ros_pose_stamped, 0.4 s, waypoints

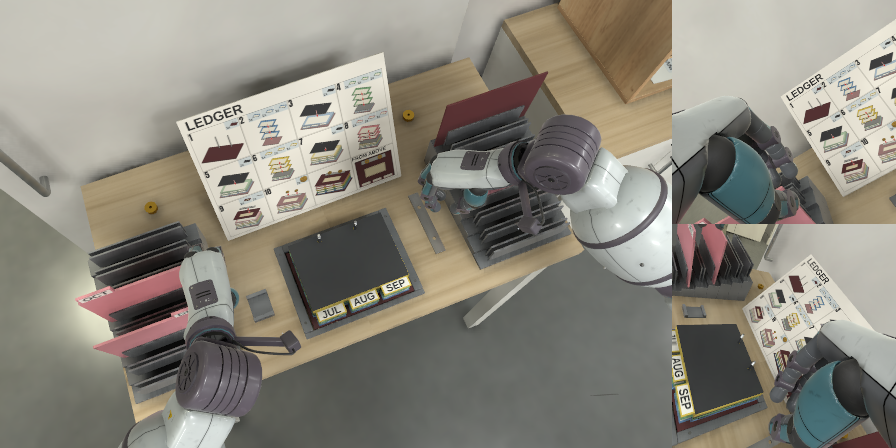R 834 -194 250, -1 -1 -100, 73 69 -1, 13, tips 21 41 153, 34 74 155, 9 74 154. L 844 224 259, 34 2 -94, -94 -3 -34, 13, tips 22 -42 153, 34 -75 155, 9 -75 154. Base. Camera 539 124 1114, 35 -13 -93, -36 -93 -1
right_pose: {position: {x: 0.8342, y: -0.1937, z: 0.2497}, orientation: {x: -0.396, y: -0.918, z: 0.005, w: 0.002}}
right_gripper: {position: 0.0128}
right_thumb: {thumb_x: 0.0214, thumb_y: 0.0412, thumb_z: 0.1532}
right_index: {index_x: 0.0338, index_y: 0.0743, index_z: 0.1547}
right_middle: {middle_x: 0.0090, middle_y: 0.0744, middle_z: 0.1544}
left_pose: {position: {x: 0.8443, y: 0.2237, z: 0.2587}, orientation: {x: -0.707, y: 0.685, z: -0.120, w: 0.127}}
left_gripper: {position: 0.0126}
left_thumb: {thumb_x: 0.0215, thumb_y: -0.0418, thumb_z: 0.1528}
left_index: {index_x: 0.0335, index_y: -0.0746, index_z: 0.1546}
left_middle: {middle_x: 0.0091, middle_y: -0.0750, middle_z: 0.1542}
base: {forward: 0.0000, left: 0.0000, turn_left: 0.000}

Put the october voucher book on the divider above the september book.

right_pose: {position: {x: 0.8343, y: -0.1937, z: 0.2496}, orientation: {x: -0.396, y: -0.918, z: 0.005, w: 0.002}}
right_gripper: {position: 0.0135}
right_thumb: {thumb_x: 0.0213, thumb_y: 0.0413, thumb_z: 0.1532}
right_index: {index_x: 0.0336, index_y: 0.0740, index_z: 0.1549}
right_middle: {middle_x: 0.0089, middle_y: 0.0737, middle_z: 0.1546}
left_pose: {position: {x: 0.9053, y: 0.3626, z: 0.2612}, orientation: {x: -0.705, y: 0.706, z: -0.047, w: 0.046}}
left_gripper: {position: 0.0119}
left_thumb: {thumb_x: 0.0213, thumb_y: -0.0419, thumb_z: 0.1529}
left_index: {index_x: 0.0335, index_y: -0.0744, index_z: 0.1545}
base: {forward: 0.0000, left: -0.0001, turn_left: 0.000}
